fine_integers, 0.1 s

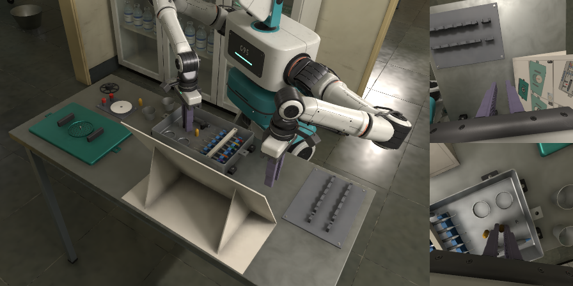R 378 8 875, 0 0 -100, -11 -99 0, 13. L 340 420 962, 0 0 -100, 91 40 0, 23. Base. Camera 893 914 1714, -43 -61 -66, -84 54 5
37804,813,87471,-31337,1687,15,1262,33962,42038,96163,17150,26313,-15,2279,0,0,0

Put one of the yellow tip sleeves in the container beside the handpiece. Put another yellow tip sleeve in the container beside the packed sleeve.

37804,811,87454,-31337,1682,20,2262,33962,42039,96163,17142,26323,-14,2279,-3,7,3
